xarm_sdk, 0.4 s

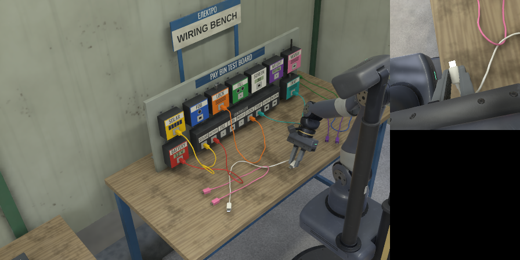R 274 75 70, -4 51 -86, 99 10 2, 17. Base. Camera -602 1150 1242, 67 -46 -58, -62 -78 -8
arm.set_servo_cartesian([273.7, 75.3, 69.5, 178.9, -30.4, 96.4])
arm.set_gripper_position(129)
base.move(0.0, 0.0, 0.0)

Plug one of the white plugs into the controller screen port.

arm.set_servo_cartesian([281.6, -0.6, 71.6, 179.3, -29.8, 78.5])
arm.set_gripper_position(0)
base.move(-0.1, 0.0, 0.0)
